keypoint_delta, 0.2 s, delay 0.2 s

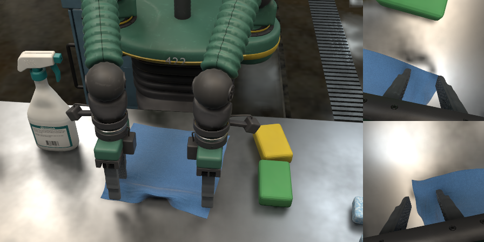R -145 764 626, -1 100 -10, 11 10 99, 52. L 50 765 605, -1 100 -10, -10 -10 -99, 52. Base. Camera 786, -1 68 73, 100 1 0

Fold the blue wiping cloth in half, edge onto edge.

R499450515502508519503494528 L503450515501507518502493527 B500500500
